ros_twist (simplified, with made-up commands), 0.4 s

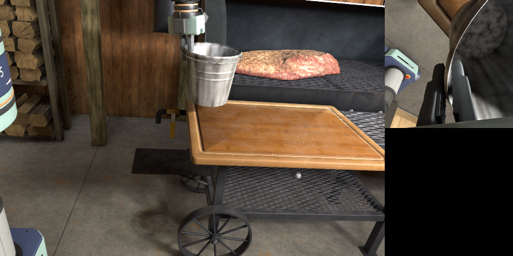R 621 113 937, 11 -6 -99, 87 -47 12, 7. Camera 564 -718 1174, 9 88 -47, 99 -6 8

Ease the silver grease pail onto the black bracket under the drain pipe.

twist: {linear: {x: -0.086, y: 0.015, z: -0.002}, angular: {x: 0.01, y: 0.01, z: 0.15}}
gripper: {position: 0.000}
